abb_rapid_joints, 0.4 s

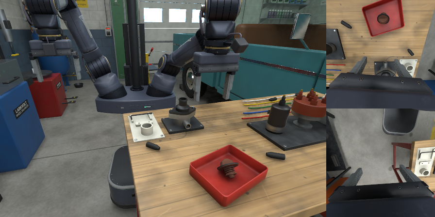R joints -18 14 -13 88 -17 80 0, 445 -242 1037, 0 0 -100, -16 99 0, 110. L joints 12 55 55 40 118 -104 20, 624 240 1012, 0 0 -100, 7 -100 0, 80. Torso joints 447. Base. Camera 1081 47 1187, -91 10 -41, 11 99 0
T_ROB_R: MoveAbsJ [-18.5,14.4,-13.3,88.3,-17.1,80.2,-0.4], vmax, fine, tool0;
T_ROB_R: g_MoveTo 109.6;
T_ROB_L: MoveAbsJ [12.3,54.8,54.7,40.2,118.0,-103.9,19.9], vmax, fine, tool0;
T_ROB_L: g_MoveTo 79.6;
Set_torso [447.2];
Set_base [0.0,0.0,0.0];

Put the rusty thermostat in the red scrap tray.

Stop;
